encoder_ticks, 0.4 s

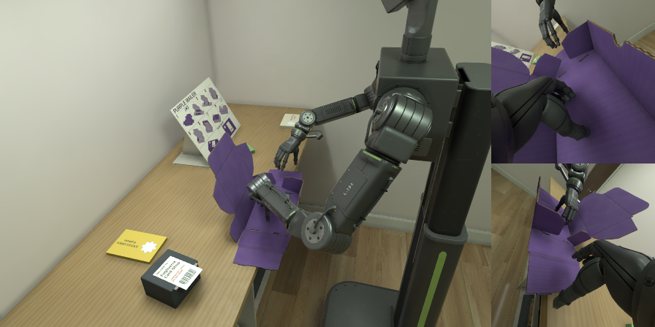R joints 4 52 -28 99 89 -43 -59, 424 -228 845, 10 18 -98, 47 86 20, 78, tips 12 -7 104, 17 83 106, 3 85 106, -11 86 102, -23 84 88. L joints 24 26 -49 91 57 -58 -39, 437 40 814, 0 0 -100, -25 97 0, 60, tips 13 -2 104, 18 -75 105, 4 -75 104, -10 -76 102, -23 -77 91. Torso joints 815. Base. Camera 145 979 1629, 31 -79 -53, -94 -32 -7
2090,2644,1730,3174,3066,1555,1379,78,12,-7,104,17,83,106,3,85,106,-11,86,102,-23,84,88,2321,2347,1487,3083,2702,1390,1602,60,13,-2,104,18,-75,105,4,-75,104,-10,-76,102,-23,-77,91,815,0,0,2048

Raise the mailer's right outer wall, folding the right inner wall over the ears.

1979,2658,1780,3217,3151,1614,1278,80,12,-7,104,18,86,106,3,85,106,-11,86,102,-23,85,87,2318,2344,1485,3069,2701,1397,1593,58,12,-5,105,18,-75,105,4,-75,106,-10,-76,102,-23,-78,91,815,0,0,2048
